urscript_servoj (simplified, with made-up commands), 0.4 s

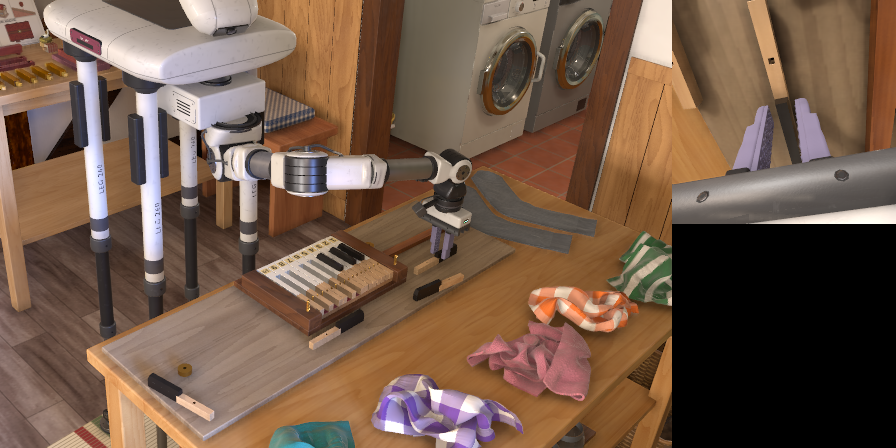R joints 19 109 -96 97 -71 82 165, 697 260 43, 0 0 -100, -100 -1 0, 22. Torso joints 577. Base. Camera 1625 -1131 1043, -58 64 -50, 71 70 7
servoj([0.3336, 1.9082, -1.6735, 1.6852, -1.2424, 1.4356, 2.8764])
rq_move(204)
set_torso([0.577])
set_base([0.000, 0.000, 0.0000])

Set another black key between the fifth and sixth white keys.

rq_move(239)
set_base([0.000, 0.000, 0.0001])
